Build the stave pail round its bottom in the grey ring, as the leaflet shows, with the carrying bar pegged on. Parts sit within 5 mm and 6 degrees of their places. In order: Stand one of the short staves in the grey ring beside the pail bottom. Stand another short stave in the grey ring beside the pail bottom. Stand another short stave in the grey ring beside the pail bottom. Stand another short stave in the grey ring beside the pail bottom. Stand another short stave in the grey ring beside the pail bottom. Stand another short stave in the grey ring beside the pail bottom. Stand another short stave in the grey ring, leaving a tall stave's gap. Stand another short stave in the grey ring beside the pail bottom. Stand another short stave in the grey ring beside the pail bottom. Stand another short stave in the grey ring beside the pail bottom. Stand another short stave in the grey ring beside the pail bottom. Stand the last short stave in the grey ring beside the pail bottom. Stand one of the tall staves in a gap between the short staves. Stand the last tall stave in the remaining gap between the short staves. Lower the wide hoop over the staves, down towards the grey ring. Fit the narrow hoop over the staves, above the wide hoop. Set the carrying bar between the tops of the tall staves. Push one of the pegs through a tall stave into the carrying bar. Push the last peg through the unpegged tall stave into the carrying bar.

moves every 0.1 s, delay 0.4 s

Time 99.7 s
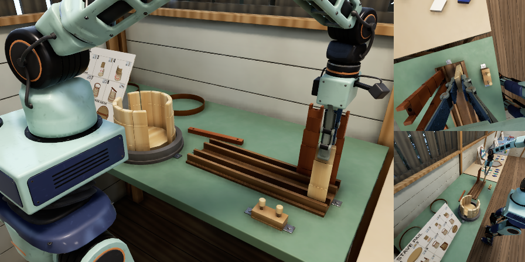C528 R575596407500600500439500421014e505491369

R453495531500485500500
R448500534500484500500e483480503
R447502533500484501500
R448503533501483501500
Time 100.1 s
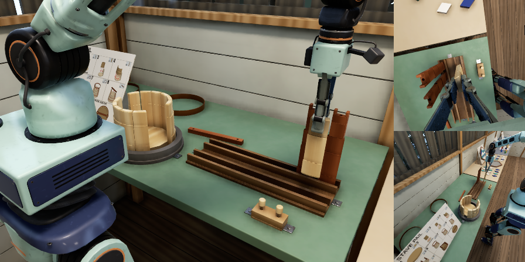C528 R570580411500600500444500417014e498482369

R448503534501483501500
R447502534500484501500
R446502534500483501500
R448502533500483501500e494493513
